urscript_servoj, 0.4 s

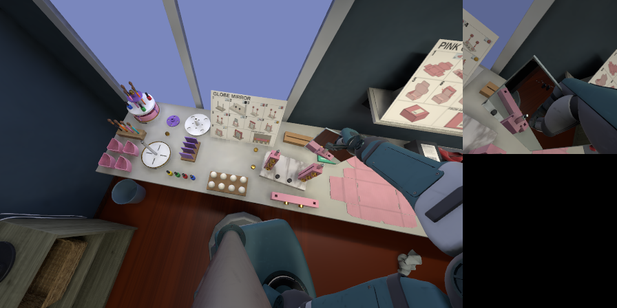R joints -49 22 113 5 -5, 418 431 340, 7 0 -100, 60 80 4, 1, tips 16 38 124, 24 53 125, 6 53 125. Torso joints 766. Base. Head 80 67. Camera -50 231 913, 7 38 -92, 99 -17 0
servoj([-0.8558, 0.3842, 1.9793, 0.0857, -0.0868])
rq_move(253)
set_thumb([0.016, 0.038, 0.124])
set_index([0.024, 0.053, 0.125])
set_middle([0.006, 0.053, 0.125])
set_torso([0.766])
set_base([0.000, 0.000, 0.0000])
set_head([1.3982, 1.1694])

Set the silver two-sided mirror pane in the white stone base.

servoj([-0.9534, 0.2091, 2.0601, 0.1781, -0.1455])
rq_move(254)
set_thumb([0.016, 0.048, 0.120])
set_index([0.023, 0.048, 0.123])
set_middle([0.006, 0.048, 0.123])
set_base([0.000, 0.000, 0.0003])
set_head([1.3968, 1.1693])
